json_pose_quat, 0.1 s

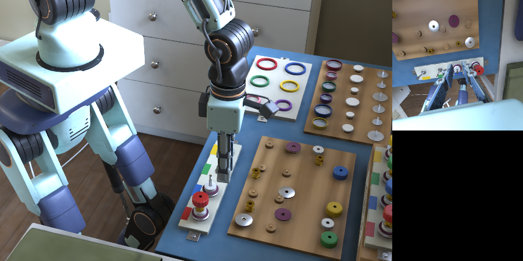R 456 9 100, 1 0 -100, 47 -88 0, 27. Base. Camera 949 -699 873, -49 61 -62, 78 63 0
{"arm": {"position": [0.456, 0.009, 0.100], "rotation": [0.001, 0.971, 0.240, 0.005], "gripper": 0.027}, "base": [0.000, 0.000, 0.000]}

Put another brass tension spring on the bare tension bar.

{"arm": {"position": [0.489, 0.014, 0.087], "rotation": [0.000, 0.922, 0.386, 0.003]}}
